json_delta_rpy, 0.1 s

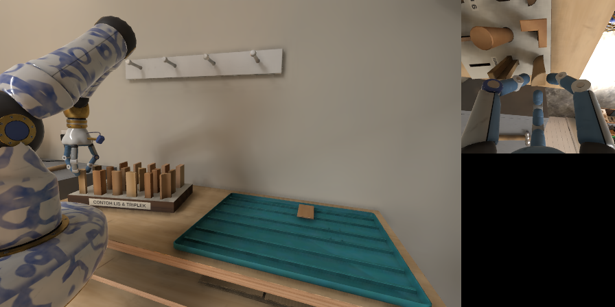R 414 319 121, -1 3 -100, -94 35 2, 29, tips 0 -25 146, 21 12 147, -16 9 145. Base. Camera -142 -452 314, 93 34 -15, 35 -94 3

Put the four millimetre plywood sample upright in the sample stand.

{"arm": {"position": {"x": 1.9, "y": -6.3, "z": 12.7}, "rotation": {"roll": 0.0, "pitch": 0.0, "yaw": -1.0}, "grip": 0.26, "thumb": {"thumb_x": 0.0, "thumb_y": -4.1, "thumb_z": 0.4}, "index": {"index_x": 2.2, "index_y": 2.0, "index_z": -0.5}, "middle": {"middle_x": -4.5, "middle_y": 2.8, "middle_z": 0.4}}}
